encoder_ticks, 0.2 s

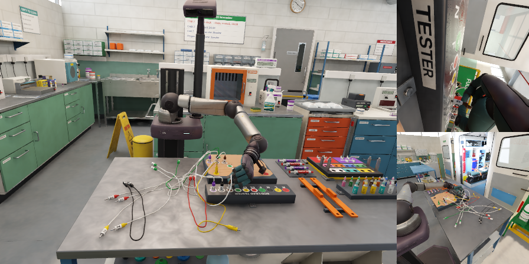R joints -80 92 -78 74 15 42 17, 615 232 62, 19 -86 -48, 98 18 6, 0, tips 18 35 106, 19 55 108, 7 45 63, -10 43 56, -22 42 51. Torso joints 699. Base. Camera 1384 43 506, -95 8 -30, 7 100 5
1141,3092,1162,2888,2222,2531,2244,0,18,35,106,19,55,108,7,45,63,-10,43,56,-22,42,51,699,0,0,2048

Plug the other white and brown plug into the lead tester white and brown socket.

1142,3085,1176,2898,2237,2512,2253,0,22,60,89,25,32,89,7,45,63,-11,42,56,-21,41,51,699,0,0,2048
